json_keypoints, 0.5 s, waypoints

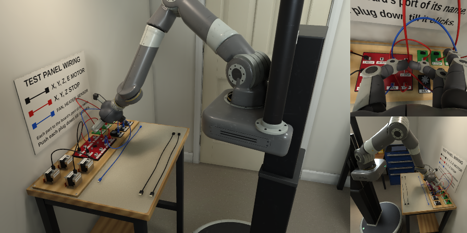R 696 98 83, 69 7 -72, 20 -98 9, 0, tips 0 -13 158, 30 95 176, 0 10 160, -30 95 176. Base. Camera -155 898 694, 43 -78 -45, -88 -48 -1
{"arm": {"points": [612.6, 89.5, 168.7, 693.5, 108.1, 81.6, 697.5, 88.6, 83.4], "thumb": [0.0, -12.9, 158.4], "index": [30.3, 95.4, 175.6], "middle": [0.0, 9.8, 160.2], "ring": [-30.3, 95.3, 175.7]}, "base": [0.0, 0.0, 0.000]}

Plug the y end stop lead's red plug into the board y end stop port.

{"arm": {"points": [617.1, 86.8, 152.1, 698.5, 106.2, 65.5, 702.5, 86.7, 67.2], "thumb": [0.0, -1.0, 150.3], "index": [30.3, 95.6, 175.5], "middle": [0.0, -8.6, 148.5], "ring": [-30.3, 95.5, 175.6]}, "base": [-0.1, 0.0, 0.000]}
